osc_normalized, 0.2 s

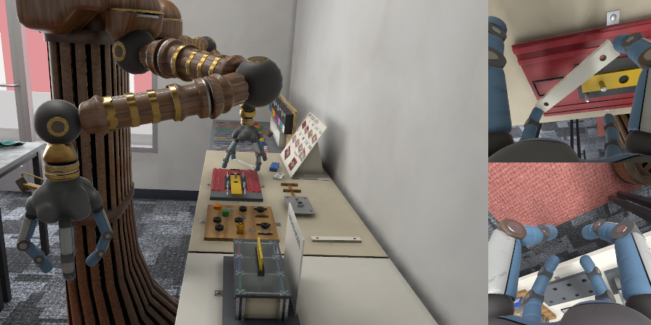R 48 -720 199, 0 0 -100, 94 34 0, 60, tips 0 -40 179, 40 0 179, 0 40 179, -40 0 179. L 444 386 89, 0 1 -100, 58 -82 0, 165, tips 0 94 179, 121 0 175, 0 -90 179, -116 -1 177. Base. Camera 349 -1459 644, 5 96 -29, 100 -3 5

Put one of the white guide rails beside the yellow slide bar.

[0.002, -0.002, -0.001, 0.000, 0.000, 0.000, 0.39, 0.000, 0.000, 0.000, 0.000, 0.000, 0.000, 0.000, 0.000, 0.000, 0.000, 0.000, 0.000, -0.015, -0.228, 0.032, -0.009, 0.006, -0.373, -0.54, 0.000, 0.000, 0.000, 0.000, 0.000, 0.000, 0.000, 0.000, 0.000, 0.000, 0.000, 0.000, 0.000, 0.000, 0.000]
